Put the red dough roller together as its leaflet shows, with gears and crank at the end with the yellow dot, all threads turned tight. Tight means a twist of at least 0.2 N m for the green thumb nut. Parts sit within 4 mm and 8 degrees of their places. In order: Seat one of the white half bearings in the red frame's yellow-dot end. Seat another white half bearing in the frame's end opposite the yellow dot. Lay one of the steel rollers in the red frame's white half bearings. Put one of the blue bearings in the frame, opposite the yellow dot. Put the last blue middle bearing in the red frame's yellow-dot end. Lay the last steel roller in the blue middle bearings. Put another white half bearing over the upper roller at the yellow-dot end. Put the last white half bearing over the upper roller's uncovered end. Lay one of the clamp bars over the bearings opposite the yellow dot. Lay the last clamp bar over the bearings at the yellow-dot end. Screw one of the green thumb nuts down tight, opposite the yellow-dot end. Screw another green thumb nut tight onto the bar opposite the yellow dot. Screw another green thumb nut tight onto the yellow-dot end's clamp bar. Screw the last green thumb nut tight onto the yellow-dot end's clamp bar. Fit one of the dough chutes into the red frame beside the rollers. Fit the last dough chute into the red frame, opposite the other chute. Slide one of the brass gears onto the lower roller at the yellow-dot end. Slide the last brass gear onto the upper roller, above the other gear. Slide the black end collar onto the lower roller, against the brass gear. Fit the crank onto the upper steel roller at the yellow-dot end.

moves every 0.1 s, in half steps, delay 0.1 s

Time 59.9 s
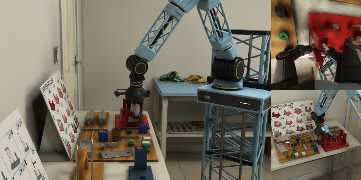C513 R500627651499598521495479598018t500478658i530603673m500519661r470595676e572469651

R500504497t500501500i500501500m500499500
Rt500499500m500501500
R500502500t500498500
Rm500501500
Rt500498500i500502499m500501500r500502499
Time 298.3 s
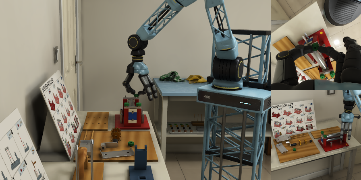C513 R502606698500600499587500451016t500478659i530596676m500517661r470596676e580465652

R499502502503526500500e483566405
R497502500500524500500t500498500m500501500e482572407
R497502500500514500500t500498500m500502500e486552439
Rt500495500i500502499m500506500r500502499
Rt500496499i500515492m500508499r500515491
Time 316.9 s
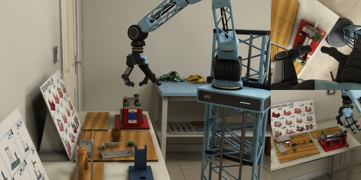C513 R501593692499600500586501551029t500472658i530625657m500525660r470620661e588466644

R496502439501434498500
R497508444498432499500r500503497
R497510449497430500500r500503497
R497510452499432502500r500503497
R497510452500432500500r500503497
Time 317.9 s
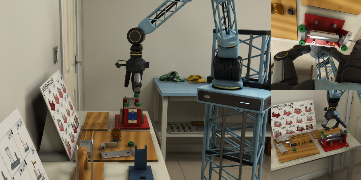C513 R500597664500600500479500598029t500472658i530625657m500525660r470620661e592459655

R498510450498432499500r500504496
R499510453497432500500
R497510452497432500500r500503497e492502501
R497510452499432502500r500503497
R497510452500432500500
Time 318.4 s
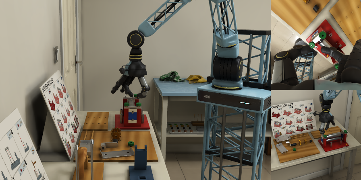C513 R499600651500600500425500566029t500472658i530625657m500525660r470622660e590459657

R498510454500432500500
R497510452498432499500
R498512450498432499500r500503497
R499512453497432500500
R498510454499432502500
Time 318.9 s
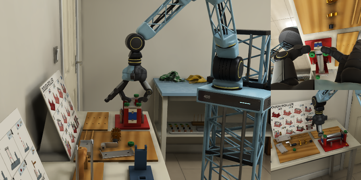C513 R498603638501600500400501508029t500472658i530625657m500525660r470620661e586460656

R499510453500432500500r500503497
R497510452500432500500
R495510451497432500500r500503497
R497510452497432500500r500503497
R497510452500432500500r500503497
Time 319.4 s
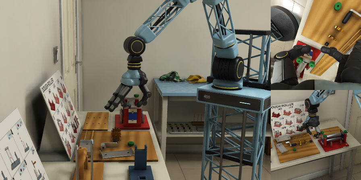C513 R498606626501600500415501448029t500472658i530625657m500525660r470618663e582462656

R497512452500432500500r500503497
R497512452498432499500e482512490
R499510453497432500500r500505496
R500510451499432502500
R499510453500432500500r500505496
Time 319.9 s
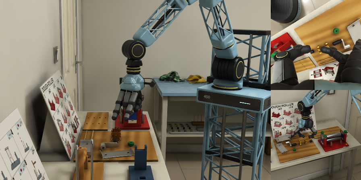C513 R497609612501600500462500407029t500472658i530625657m500525660r470617663e577465653

R496512453500432500500r500505496
R495512448498432499500r500504496
R497516444497432500500
R497522437499434502500r500504496
R496532436500440500500r500503497
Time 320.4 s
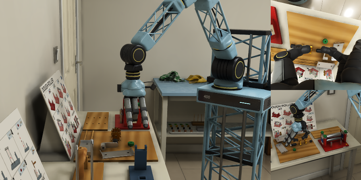C513 R496612599500600500524500403029t500472658i530625657m500525660r470621661e570469651

R498546440500454500500
R498556454497468500500
R500552476497484500500r500503497
R500540490
R500524497499500502500r500503497
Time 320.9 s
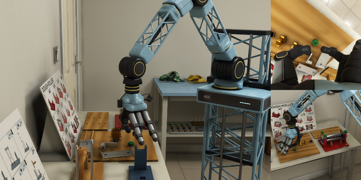C513 R496623587501600501554500416029t500472658i530625657m500525660r470619662e562478644

R500512500r500503497
Rr500506494
hold
hold
hold
hold
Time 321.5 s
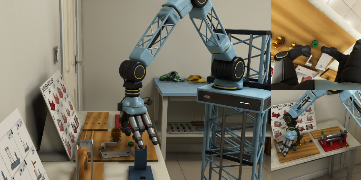C513 R496627587500600500554500416029t500472658i530625657m500525660r470619662e561480643

R500508500500498500500
R500518500500496500500
R500526500
R500526500500498500500
R500520500
R500514500
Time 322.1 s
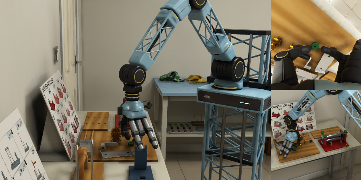C513 R496631587500600500555500417029t500472658i530625657m500525660r470619662e559482642

Re502502494
hold
hold
Rt500502500m500498500
Rt500505500m500495500
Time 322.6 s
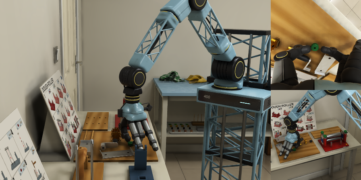C513 R496633587500600500556500417029t500472658i530625657m500525660r470619662e558483641

hold
Rt500504500m500495500
Rt500503500m500495500
Rt500503500m500495500
Rt500503500m500495500
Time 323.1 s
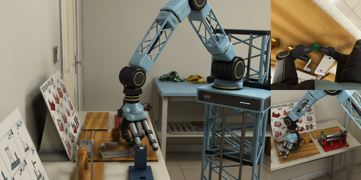C513 R496633587500600500555500417018t500477658i530625657m500519660r470619662e558483641

Rt500500499m500498499
Rt500502498i500498502m500495497r500503497
Rt500504497i500493506m500492496r500499501
Ri500491507m500493496r500495504
Rt500506497i500491507m500491496r500494504
Ri500492506r500494504
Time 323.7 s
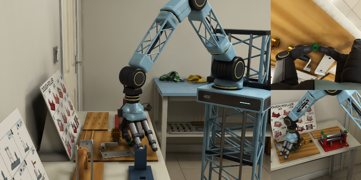C513 R496633587500600500555500417017t500477658i530619662m500517660r470616664e558483641

Ri500492505r500494504
Ri500492505r500492505
R500498500i500492505r500492505
R500486500i500492505
R500468500i500492504r500496502
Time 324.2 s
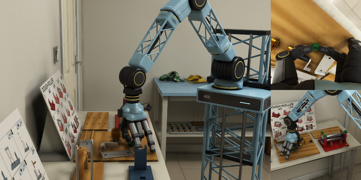C513 R496633587500600500555500417017t500477658i530606671m500517660r470605672e559483641

R502444501
R500428503
R499414509500496500500i500496502r500497501
R497408518500494500500
R497416539500488500500r500497501
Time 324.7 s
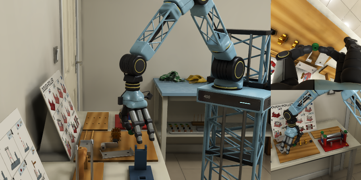C513 R496618588500600500556500417017t500477658i530598675m500517660r470600674e564476647

R497434561501482498500r500496502
R494456579501476498500
R491470586501472498500
R493482590501470498500
R493486590501468498500
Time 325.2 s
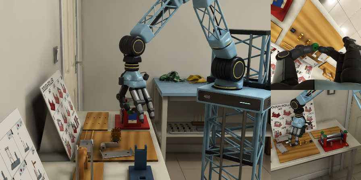C513 R495603602499600500568500427017t500477658i530595676m500517660r470595676e569465662

R493488590500468500500
R493488590500468500500e512480545
R494488589500468500500
R493490588501468498500
R491488589501468498500
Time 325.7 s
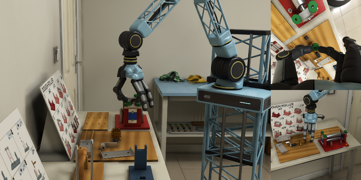C513 R493599628500600499588500452017t500477658i530595676m500517660r470595677e572459675

R493488590501468498500
R494488589500468500500
R494488589500468500500
R491488589502468501500
R493488590502468501500
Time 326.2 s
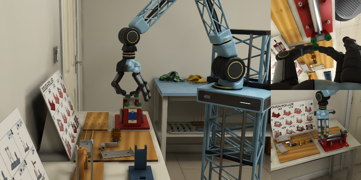C513 R491596651500600499598500481017t500477658i530595676m500517660r470594677e575456687

R494488589501468498500
R494490586501468498500
R494494561500478500500
R496496537500488500500
R500496522502492501500e501500516
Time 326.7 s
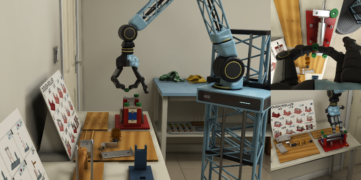C513 R489594672500600500600500507017t500477658i530595676m500517660r470594677e578454696

R498496520502492501500e500500524
R498496523500492500500e496500534
R498496523501494498500e494502540
R498498523501494498500e495502543
R498498523500492500500e496504544
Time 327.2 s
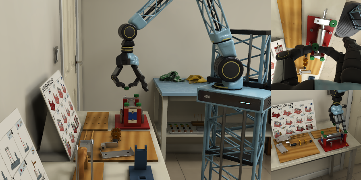C513 R489593678500600500599500515017t500477658i530595676m500517660r470594677e577454703

R497498525500492500500e497504547
R497502529500494500500e495506550
R497502532500494500500e495506550
R499502533500492500500e496506551
R499502533500492500500e496508551
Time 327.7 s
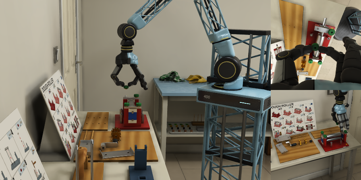C513 R488593686500600500598500522017t500477658i530595676m500517660r470594677e576455715

R497504532500494500500e496510551
R496518537500494500500e489514551
R497534542500494500500e481518552
R498542530e476522549
R500540514e474522541
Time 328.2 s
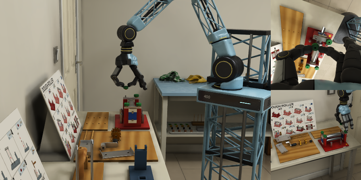C513 R487596695500600500596500528017t500477658i530595676m500517660r470594677e573458729

R500526503e481516523
R500514500
R501506498
hold
R500500500
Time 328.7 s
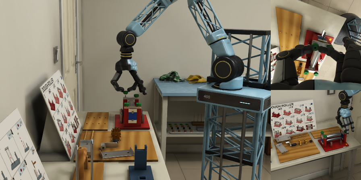C513 R487603697500600500596500528017t500477658i530595676m500517660r470594677e569462735

hold
R500500500
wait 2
R500500500
R500502500
R502504501500498500500
R502506501
R500506500
R500508500
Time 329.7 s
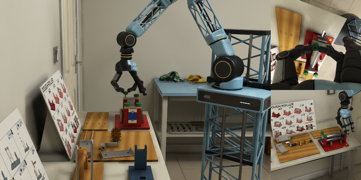C513 R487603697500600500596500529017t500477658i530595676m500517660r470594677e569462735

R500508500
R500508500
R500508500
R500508500
R502506501
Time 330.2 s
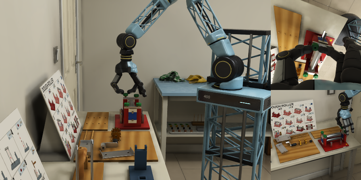C513 R487606697500600500596500529017t500477658i530595676m500517660r470594677e567463735

R500500500
hold
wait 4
R500500500500524500500
R498500499500552500500t500508496i500501499m500487493r500501499
R500500497500576500500t500509496m500486492
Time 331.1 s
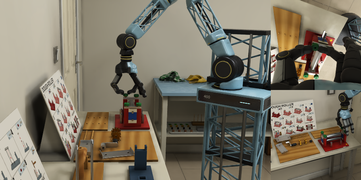C513 R487606697500600500597500523016t500477658i530595676m500517660r470594677e567463734

R500500497500590500500
R500500497500596500500i500499500
R498500499502596501500r500499500
R498500499502596501500
R498500499500594500500
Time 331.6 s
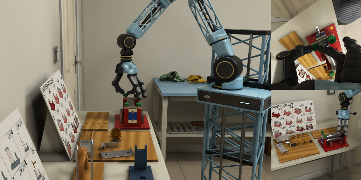C513 R487606697500600500585500447016t500478658i530594676m500517660r470595676e568460724

R497500500500594500500
R497500500500594500500
R497500500500596500500
R497500500500596500500
R497500500500594500500
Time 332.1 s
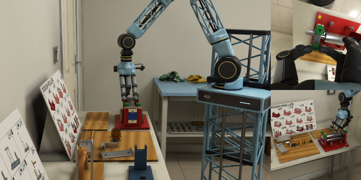C513 R487606697500600500522500403016t500478658i530594676m500517660r470594676e569458715

R497500500500594500500e500498478
R499500502500594500500
R499500502500594500500
R499498502500594500500
R499498502500596500500
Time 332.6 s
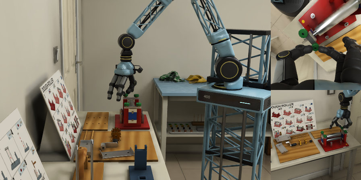C513 R486606697500600500433500426016t500478658i530594676m500517660r470594676e570457709

R499500502500596500500
R499500502500594500500
R499500502500594500500
R500500500500594500500
R500500500500594500500e501500481
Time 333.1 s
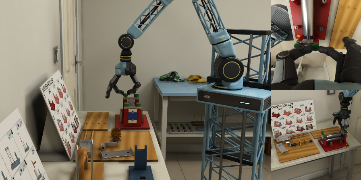C513 R486606697500600500400500504016t500478659i530594676m500517660r470594676e570457702

R500500500500594500500
R500500500500594500500
R500500500501594498500
R501500498501594498500
R501500498502594501500
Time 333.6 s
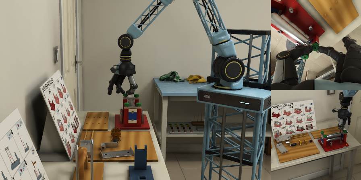C513 R486606697500600500438501579016t500478659i530594676m500517660r470594676e570457696

R501500498502596501500
R500500497500596500500
R500500497500594500500e499502477
R500500497500594500500
R500500497500594500500
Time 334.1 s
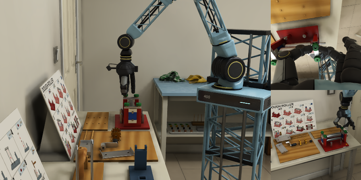C513 R486606698500600500520500598016t500478659i530594676m500518660r470594676e570457689

R498500496501594498500
R498500496501594498500
R498500496500596500500
R498500496502596501500e501508471
R497500498500594500500
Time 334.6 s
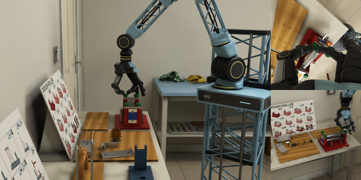C513 R487606697500600500588500547016t500479659i530594676m500518661r470594676e570459681

R497500498500594500500t500507496
R497500498500578500500t500503498m500493497e495514451
R497500498501554498500t500499500m500499500e494522432
R497500498500536500500m500501500e494530418
R497502498500530500500e494538408
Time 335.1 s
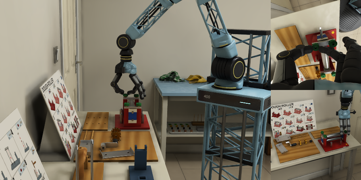C513 R487606697500600500597500476016t500479658i530594676m500518661r470594676e570462669

R498502499502520501500t500498500m500501499e495532431
Rt500497500i500502499m500502499r500502499
Rt500495500i500506498m500505500r500506498
Rt500496500i500515492m500504500r500515492
Rt500498500i500517491m500502500r500517491
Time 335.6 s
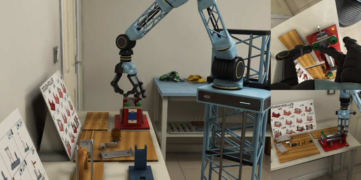C513 R486606697500600500592500461022t500476658i530596675m500522660r470596675e569467656

R500498500500482500500i500516490r500516490e499506487
R502498501500458500500i500514490r500514490
R502500501500432500500i500511491r500511491
R502500504500414500500i500508493r500508493
R500500503500404500500
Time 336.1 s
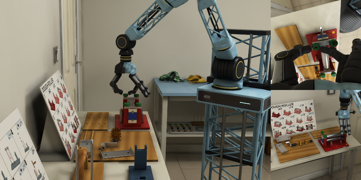C513 R486606697500600500599500488027t500474658i530620661m500524660r470620661e570466658

R500500497500402500500
R501498498500402500500i500501499r500501499
R500498500500402500500
R500500500500402500500r500501500
R500500500498402499500
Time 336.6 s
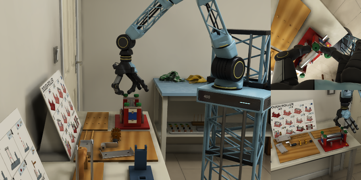C513 R486606697500600500571500570027t500474658i530624657m500524660r470624657e570462670

R500500500498404499500
R499498502499406502500
R500500500499406502500
R500498500500406500500
R500498500500406500500
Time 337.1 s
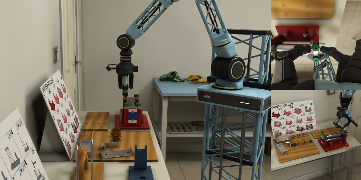C513 R486606697500600500500500600027t500474658i530624657m500524660r470625657e570459680

R500500500500406500500
R500500500498406499500
R500500500498406499500
R500500500500406500500
R500498500500406500500
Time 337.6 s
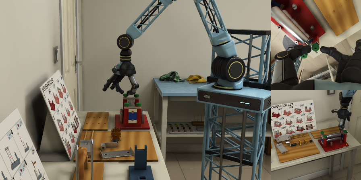C513 R486606697501600500418500557027t500474658i530624657m500524660r470625657e570458688

R501498498500406500500
R500500500498406499500e500496534
R502500501498406499500
R502500501500406500500
R501500498499404502500
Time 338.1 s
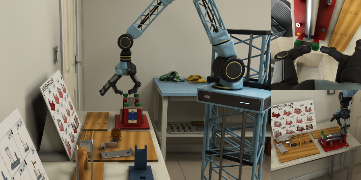C513 R486606697501600500403501474027t500474658i530624657m500524660r470625657e570457696

R501500498500406500500
R500500500500406500500
R500500500500406500500
R502500501498406499500
R502500501498406499500
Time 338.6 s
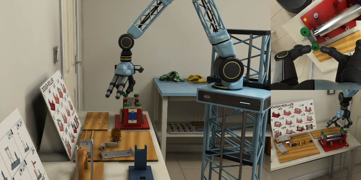C513 R486606697500600500458500409027t500474658i530624657m500524660r470625657e570457702

R500500500500406500500
R501500498500406500500
R503500500500406500500
R502502501500406500500
R500502500500406500500
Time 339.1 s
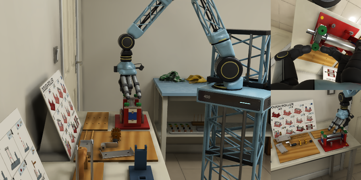C513 R487606697500600500542500409027t500474658i530624657m500524660r470625657e570457708

R500500500500406500500
R500500500498406499500t500502500m500498500
R502500501498404499500t500505500m500495500
R500500500500404500500m500495500
R500500500499422502500t500504500m500495500
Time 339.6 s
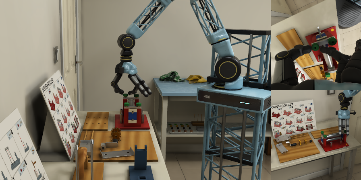C513 R487607697501600500597499474023t500476658i530624657m500522660r470625657e569458715

R500500500500450500500t500500499m500495500
R500500500500470500500m500499499e497504522
R501502498500476500500t500503498i500498502m500494497r500498501e496508541
R500502500500476500500i500496503m500495497r500496503e494514557
R499500502500482500500i500495504m500494497r500496504e496512548
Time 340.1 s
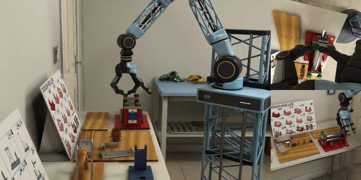C513 R487607697500600500598500521018t500477658i530624657m500519660r470624658e568459723

Rt500504498i500495505m500493497r500498502
R500500500500516500500t500505498i500496504m500492497r500499501e498502510
R500500500500540500500i500492506m500491496r500497502
R500500500500566500500
R500500500500584500500t500506497i500493505m500490495r500497502
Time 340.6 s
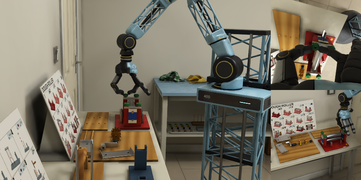C513 R487606697500600500599500517018t500477658i530616664m500518660r470617664e568461728

R500500500500594500500t500507497i500492505m500489495r500494504
R500500500500598500500t500508496i500492505m500488494r500493505
R500500500500598500500i500493504r500493505
R499500502500598500500t500509496i500493504m500487494r500494504
R500500503500596500500t500509495i500494503m500486493
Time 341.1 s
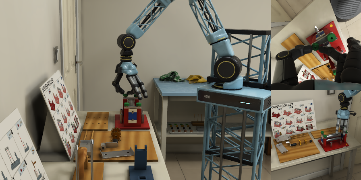C513 R487606697500600500579500438018t500477658i530605671m500518660r470609670e569458719

R502500501500596500500i500494503
R502500501500594500500i500495502r500497501
R502500501500594500500
R502500501500592500500i500497501r500497502
R502500501501592498500r500495503
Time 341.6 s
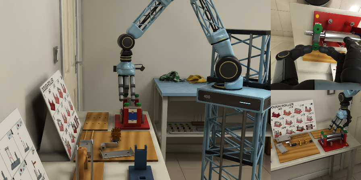C513 R486606697500600500503500400018t500478658i530596675m500519661r470603673e569457711

R502500501501592498500
R500500500500594500500r500498500
R500500500502594501500e504500481
R501500498502592501500t500509495r500499500
R501500498500592500500r500496502
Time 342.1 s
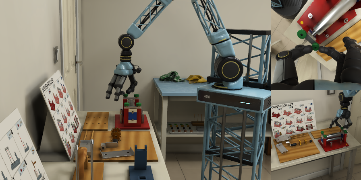C513 R486606697500600500426500433018t500477658i530595676m500519660r470598675e569457705

R501500498500592500500
R501500498500592500500
R501500498500592500500
R501500498500594500500
R500500497500594500500
